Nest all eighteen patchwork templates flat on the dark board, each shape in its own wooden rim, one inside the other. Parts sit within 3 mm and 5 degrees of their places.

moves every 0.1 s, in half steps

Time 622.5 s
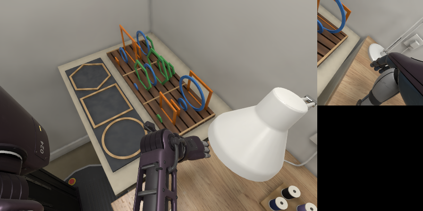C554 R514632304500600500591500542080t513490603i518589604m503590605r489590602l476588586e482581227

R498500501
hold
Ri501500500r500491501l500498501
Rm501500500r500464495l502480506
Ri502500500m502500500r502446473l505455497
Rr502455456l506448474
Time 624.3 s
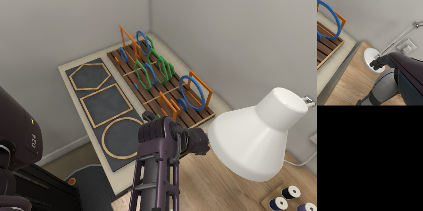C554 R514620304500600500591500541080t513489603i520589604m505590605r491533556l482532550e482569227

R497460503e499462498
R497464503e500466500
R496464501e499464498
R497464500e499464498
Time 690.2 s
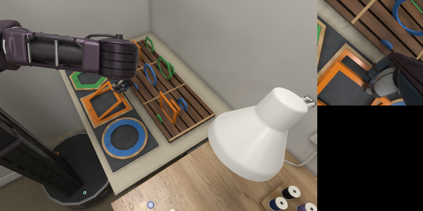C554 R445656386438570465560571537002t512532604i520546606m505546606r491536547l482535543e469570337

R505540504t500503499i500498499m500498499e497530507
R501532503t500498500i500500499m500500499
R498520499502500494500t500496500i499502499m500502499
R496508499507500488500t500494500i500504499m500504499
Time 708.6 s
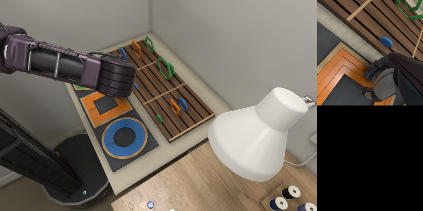C554 R444665385462590479580544541017t512525604i520554605m505554605r492534553l482533547e467580332

R494500500507500488500r500500502l501500501
R491500496i500499500r500500502l500500501
R489500496l500500501
R491500496l500500501
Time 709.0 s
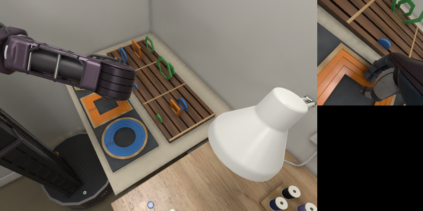C554 R443665384467593482583538542015t513525604i520553605m505553605r492534555l482533549e466581331

hold
Rl501500501
hold
hold
R510482508501498496500
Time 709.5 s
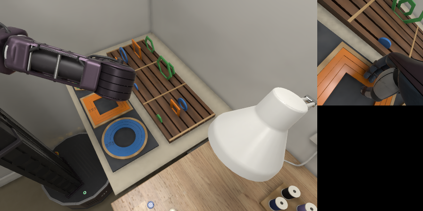C554 R443665384467592482582538542015t513525604i520553605m505553605r492534555l482533550e466581331

R523464518505498493500
R543448532506498490500e506468496
R561442543507498488500e507462503
R571442549508496486500e507464505
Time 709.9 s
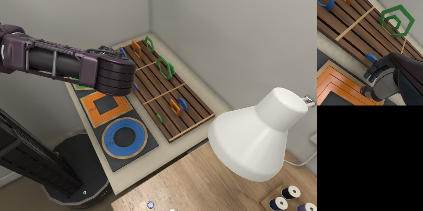C554 R453655391474595485584530545015t513525604i520553605m505553605r492534555l482533550e467576330

R576448553508496486500e507470505
R578452554508496486500e506474513
R579454556510498487500
R579458556510498487500
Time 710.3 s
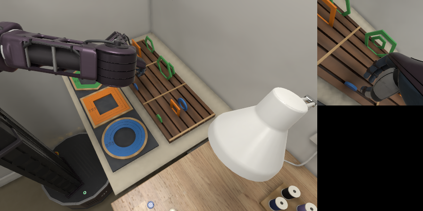C554 R469646402483598490585520548015t513525604i520553605m505553605r492534555l482533550e468571333

R579462556508496486500
R581462557508496484500
R581464557510498485500e504486534
R581466557510498485500
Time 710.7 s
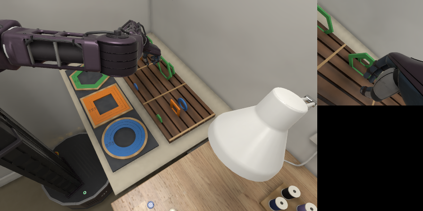C554 R486639413493600496586509551015t513525604i520553605m505553605r492534555l482533550e469568339

R578470554508496486500
R564480544507498488500
R545490533505498491500
R523496518
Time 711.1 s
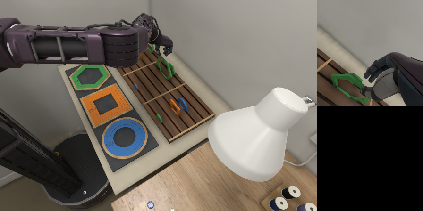C554 R499635421499600500585501553015t513525604i520553605m505553605r492534555l482533550e470567345

R506498507501500496500
R497498501
hold
hold
hold
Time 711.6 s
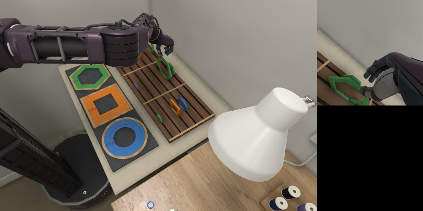C554 R499635422500600500585500553015t513525604i520553605m505553605r492534555l482533550e470568346

R499526497
R500550496t500504500i500495500m500495500
R499548497
R498526499502500501500t500504500i500495500m500495500
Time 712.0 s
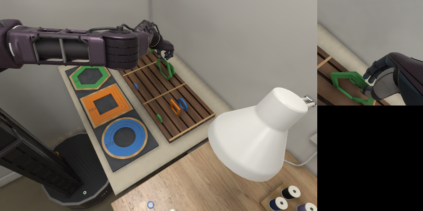C554 R499642421500600500585500553009t513528604i520550606m505550605r492534555l482533550e469571347

R498510499t500504500i500494500m500495500
Rt500504500i500494500m500495500
Rt500502500i500494500m500495500
Rt500503499i499498499m500499499
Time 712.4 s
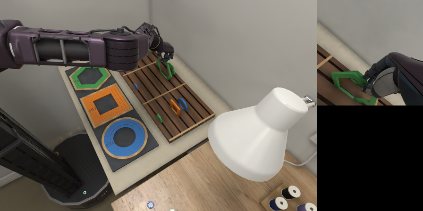C554 R499644421500600501585500553004t513529605i521545606m505546606r492534555l482533550e469572347

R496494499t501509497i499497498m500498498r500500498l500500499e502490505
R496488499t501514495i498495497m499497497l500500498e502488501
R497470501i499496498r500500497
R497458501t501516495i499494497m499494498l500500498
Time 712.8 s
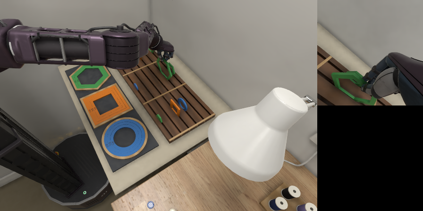C554 R500641421500600501585500552002t513530605i520544606m505545604r492534554l482533548e469570347

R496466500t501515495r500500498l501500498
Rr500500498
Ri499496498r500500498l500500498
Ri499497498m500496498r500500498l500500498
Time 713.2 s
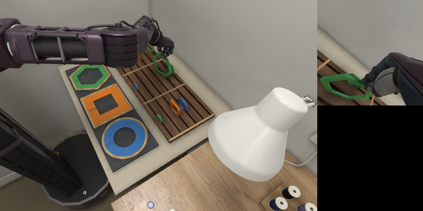C554 R499637421500600501585500553000t512536603i520540605m504542604r492534551l483533546e469568346

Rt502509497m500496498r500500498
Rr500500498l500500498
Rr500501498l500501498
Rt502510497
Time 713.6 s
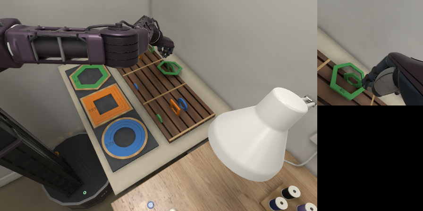C554 R499637421500600501585500553000t512536603i519539604m505542604r492534549l482534544e469568346

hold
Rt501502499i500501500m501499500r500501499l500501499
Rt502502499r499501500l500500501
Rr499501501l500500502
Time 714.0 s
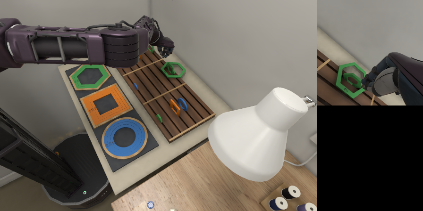C554 R499637421500600501585500553000t511535604i519539604m505542604r492535548l482535543e469568346

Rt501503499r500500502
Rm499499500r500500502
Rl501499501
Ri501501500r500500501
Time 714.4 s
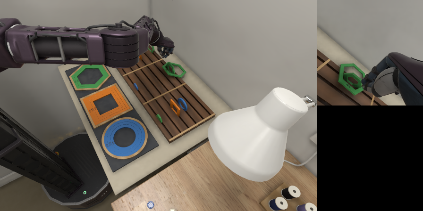C554 R499637421500600501585500553000t512534604i519539605m505542605r492535550l482534545e469568346

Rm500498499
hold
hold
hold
